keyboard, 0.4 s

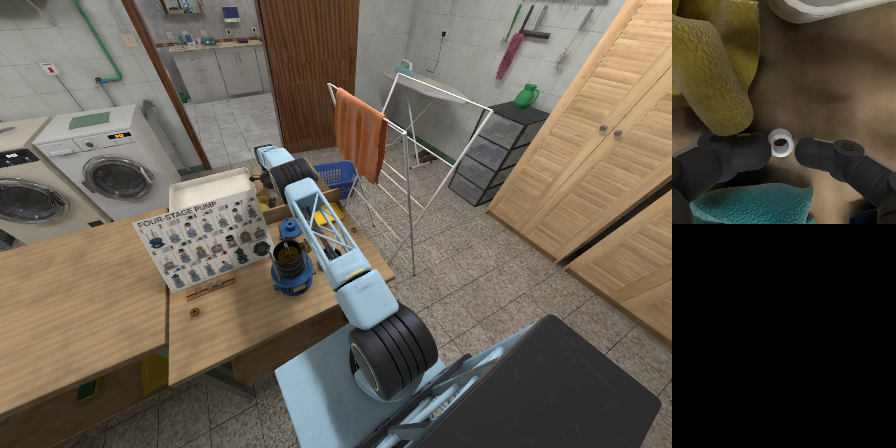R -350 819 975, -7 99 10, -17 -11 98, 16, tips 0 -21 158, 30 125 157, 0 18 160, -30 126 155. Base. Camera 1631, 0 73 68, 100 0 0

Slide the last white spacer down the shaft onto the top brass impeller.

> r1 x8 thumb 0 1 -1 middle 0 -1 -1
